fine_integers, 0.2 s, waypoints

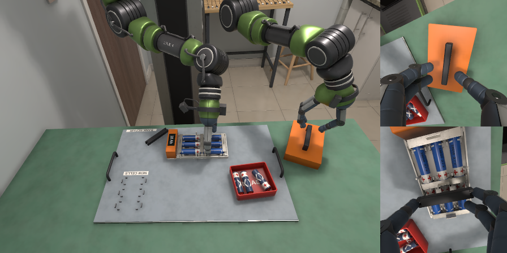R 447 135 58, 0 0 -100, -99 12 0, 79, tips 0 -49 145, 12 53 146, -12 41 147. L 439 440 96, -7 -14 -99, 41 90 -15, 34, tips 0 26 145, 12 -25 146, -12 -25 146. Base. Camera 923 120 574, -71 -6 -70, -3 100 -6
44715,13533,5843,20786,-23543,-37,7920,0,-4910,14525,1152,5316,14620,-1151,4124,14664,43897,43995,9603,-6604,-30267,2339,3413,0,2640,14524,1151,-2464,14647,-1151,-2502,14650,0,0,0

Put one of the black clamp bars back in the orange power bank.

44530,13466,5558,20693,-23640,-17,6549,0,-4429,14592,1152,4173,14668,-1152,4384,14661,43862,44007,9560,-6646,-30234,2317,3425,0,2648,14519,1152,-2477,14641,-1152,-2543,14640,-59,-66,-1
